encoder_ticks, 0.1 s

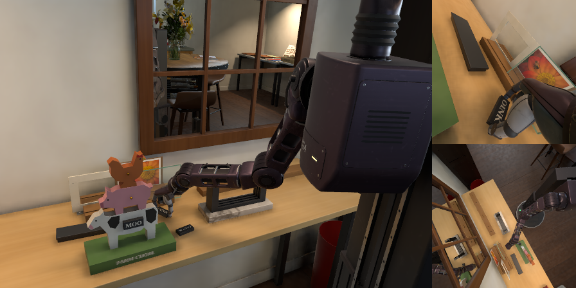R joints 4 23 14 68 3 -43 25, 437 -448 33, 1 -5 -100, 79 -61 4, 35, tips 13 6 104, 13 70 105, 5 38 53, -8 34 49, -18 34 44. Torso joints 850. Base. Camera 336 542 684, -7 -93 -37, -100 5 6
2099,2306,2211,2824,2088,1559,2327,35,13,6,104,13,70,105,5,38,53,-8,34,49,-18,34,44,850,0,0,2048

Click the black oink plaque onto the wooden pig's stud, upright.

2044,2290,2201,2962,2006,1502,2331,20,15,36,99,15,42,99,5,38,53,-8,35,48,-18,34,44,850,0,0,2048
